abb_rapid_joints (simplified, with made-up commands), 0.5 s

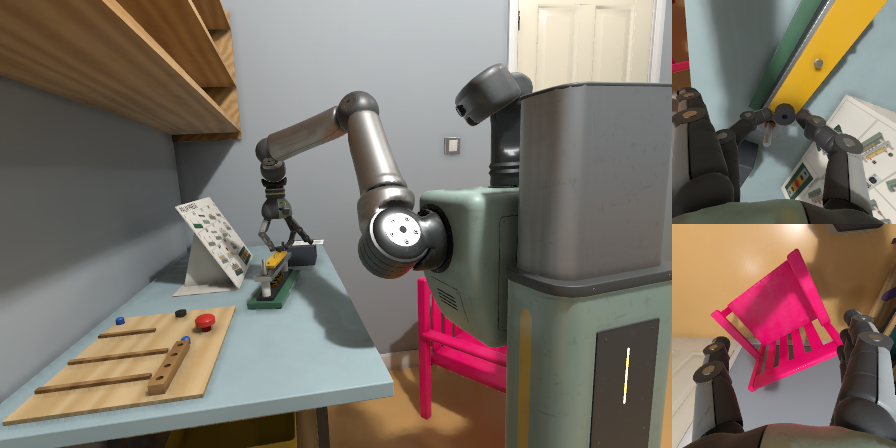R joints -18 141 18 97 -74 46 30, 485 -430 134, 0 0 -100, 0 100 0, 126, tips 0 -75 145, 23 74 147, 0 74 147, -23 74 147. L joints 144 -8 133 91 57 53 110, 542 398 122, 0 0 -100, -14 99 0, 27, tips 0 23 145, 23 -94 137, 0 -21 146, -23 -92 137. Torso joints 446. Base. Camera -491 492 338, 95 -26 -15, -27 -96 -6
T_ROB_R: MoveAbsJ [-17.7,140.7,17.7,96.7,-73.9,46.1,30.0], v10, fine, tool0;
T_ROB_R: g_MoveTo 126.1;
T_ROB_R: Set_thumb [0.0,-75.3,145.1];
T_ROB_R: Set_index [23.0,73.6,146.7];
T_ROB_R: Set_middle [0.0,73.6,146.7];
T_ROB_R: Set_ring [-23.0,73.6,146.7];
T_ROB_L: MoveAbsJ [144.3,-7.6,133.1,90.7,56.6,53.2,109.8], v10, fine, tool0;
T_ROB_L: g_MoveTo 27.0;
T_ROB_L: Set_thumb [0.0,23.4,144.9];
T_ROB_L: Set_index [23.0,-93.9,136.6];
T_ROB_L: Set_middle [0.0,-21.3,146.1];
T_ROB_L: Set_ring [-23.0,-91.9,137.5];
Set_torso [445.6];
Set_base [0.0,0.0,0.0];

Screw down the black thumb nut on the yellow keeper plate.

T_ROB_R: MoveAbsJ [-17.7,140.6,17.7,96.7,-73.9,46.0,30.0], v10, fine, tool0;
T_ROB_L: MoveAbsJ [145.3,-6.8,135.1,91.1,53.3,54.2,141.8], v20, fine, tool0;
T_ROB_L: g_MoveTo 27.5;
T_ROB_L: Set_thumb [0.0,23.5,144.8];
T_ROB_L: Set_index [23.0,-103.0,129.1];
T_ROB_L: Set_middle [0.0,-21.6,146.0];
T_ROB_L: Set_ring [-23.0,-102.0,130.4];
